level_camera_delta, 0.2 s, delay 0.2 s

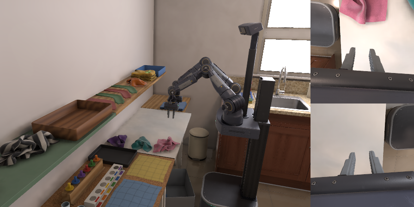R 196 729 1952, 0 100 -1, 96 0 -27, 30. L 142 728 1760, 0 100 0, -96 0 27, 30. Base. Camera 1670, 0 33 94, 100 -1 0

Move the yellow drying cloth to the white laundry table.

R501499498500500500500 L500500498500500500500 B500514500
